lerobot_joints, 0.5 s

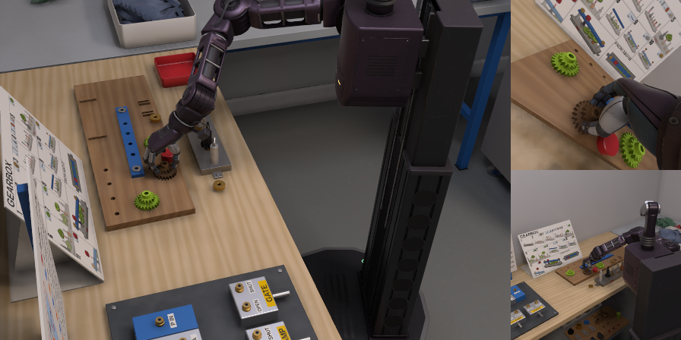R joints 85 9 -113 85 -134 54 -98, 545 83 40, 0 0 -100, 96 29 0, 31, tips 13 15 104, 20 57 105, 5 60 105, -8 35 47, -18 35 43. Torso joints 705. Base. Camera 362 1374 1131, -3 -76 -65, -100 1 3
{"j1.pos": 84.5, "j2.pos": 8.9, "j3.pos": -112.6, "j4.pos": 84.8, "j5.pos": -134.4, "j6.pos": 53.7, "j7.pos": -98.2, "grip.pos": 38, "thumb_x.pos": 12.8, "thumb_y.pos": 15.1, "thumb_z.pos": 104.4, "index_x.pos": 19.8, "index_y.pos": 57.2, "index_z.pos": 105.1, "middle_x.pos": 5.1, "middle_y.pos": 59.6, "middle_z.pos": 105.4, "ring_x.pos": -8.4, "ring_y.pos": 35.4, "ring_z.pos": 47.4, "little_x.pos": -18.1, "little_y.pos": 34.7, "little_z.pos": 42.6, "t1.pos": 704.8, "forward.pos": 0.0, "left.pos": 0.0, "turn_left.pos": 0.0}

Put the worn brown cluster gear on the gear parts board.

{"j1.pos": 88.7, "j2.pos": 10.0, "j3.pos": -111.0, "j4.pos": 88.2, "j5.pos": -130.4, "j6.pos": 56.2, "j7.pos": -99.5, "grip.pos": 73, "thumb_x.pos": 12.7, "thumb_y.pos": 2.5, "thumb_z.pos": 104.5, "index_x.pos": 20.0, "index_y.pos": 74.4, "index_z.pos": 105.1, "middle_x.pos": 5.5, "middle_y.pos": 75.0, "middle_z.pos": 105.5, "ring_x.pos": -8.3, "ring_y.pos": 33.6, "ring_z.pos": 50.5, "little_x.pos": -18.1, "little_y.pos": 33.6, "little_z.pos": 45.1, "t1.pos": 704.8, "forward.pos": -0.2, "left.pos": 0.1, "turn_left.pos": 0.0}
